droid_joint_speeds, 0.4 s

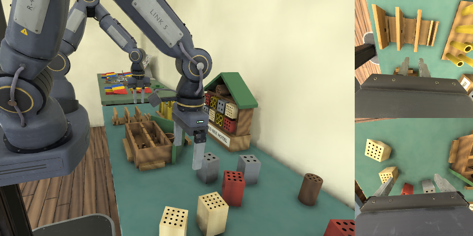R joints 5 25 -16 105 -17 46 -8, 422 -346 937, 0 1 -100, -1 100 1, 110. L joints 18 29 19 114 -42 46 -60, 413 239 915, 0 0 -100, 100 1 0, 25. Torso joints 542. Base. Camera 223 -758 1201, 36 87 -35, 93 -36 4

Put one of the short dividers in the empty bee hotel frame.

[0.00, 0.00, 0.00, 0.00, 0.00, 0.00, 0.00, 0.00, 0.23, 0.01, -0.06, -0.08, 0.02, -0.05, -0.31, 0.77, 0.000, 0.000, 0.000, 0.000]
